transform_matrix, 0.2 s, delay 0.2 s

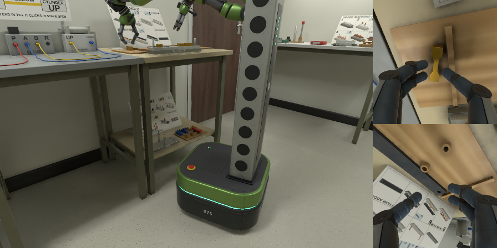R 455 -251 992, 49 -4 -87, -43 85 -29, 45, tips 0 -31 146, 12 30 147, -12 31 147. L 629 11 907, 1 2 -100, -58 -81 -2, 24, tips 0 21 145, 12 -20 146, -12 -20 146. Base. Camera -309 1108 974, 42 -82 -39, -89 -46 1
right matrix: -0.753 -0.434 0.494 0.455 -0.518 0.854 -0.040 -0.251 -0.405 -0.286 -0.868 0.992; gripper: 0.045; thumb: 0.000 -0.031 0.146; index: 0.012 0.030 0.147; middle: -0.012 0.031 0.147
left matrix: 0.814 -0.581 0.012 0.629 -0.581 -0.813 0.019 0.011 -0.001 -0.022 -1.000 0.907; gripper: 0.024; thumb: 0.000 0.021 0.145; index: 0.012 -0.020 0.146; middle: -0.012 -0.020 0.146
base: 0.000 0.000 0.000

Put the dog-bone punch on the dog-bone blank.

right matrix: -0.753 -0.434 0.494 0.456 -0.519 0.854 -0.040 -0.251 -0.405 -0.286 -0.868 0.992; index: 0.012 0.030 0.146
left matrix: 0.813 -0.582 0.011 0.628 -0.582 -0.813 0.012 0.012 0.003 -0.016 -1.000 0.884
